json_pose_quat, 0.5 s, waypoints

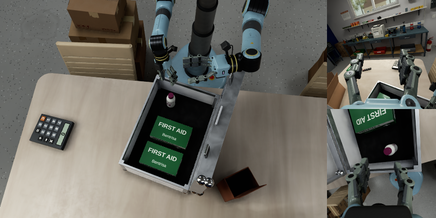R 532 -167 311, 33 23 -92, -39 -85 -35, 56. L 693 -82 714, 28 -96 -2, -92 -26 -28, 75. Camera 1193 -89 1637, -36 -6 -93, -11 99 -2
{"right": {"position": [0.532, -0.167, 0.311], "rotation": [0.154, -0.953, 0.225, -0.135], "gripper": 0.056}, "left": {"position": [0.693, -0.082, 0.714], "rotation": [0.335, 0.504, -0.505, 0.615], "gripper": 0.075}}

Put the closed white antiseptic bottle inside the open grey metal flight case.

{"done": true}
